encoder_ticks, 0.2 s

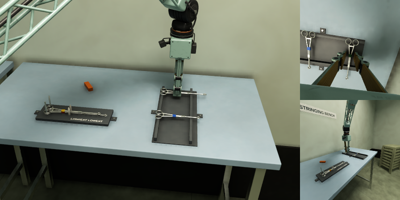R joints 32 60 71 0 49 58, 852 -512 43, 0 0 -100, 100 1 0, 35. Torso joints 156. Camera -389 -515 746, 85 8 -53, 11 -99 3
2411,2726,2858,2046,2608,2703,35,156

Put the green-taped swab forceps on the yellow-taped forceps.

2411,2726,2858,2046,2608,2698,0,156
